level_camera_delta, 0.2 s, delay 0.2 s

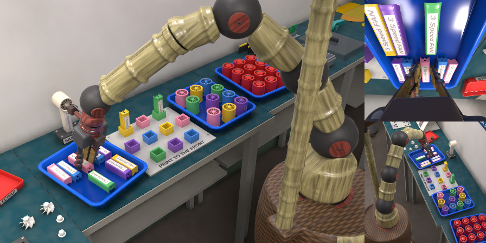R -310 827 964, -29 93 23, -62 0 -79, 24. Base. Camera 1660, -1 58 82, 100 1 0

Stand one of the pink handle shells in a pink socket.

R500489501500500500495 B500500500
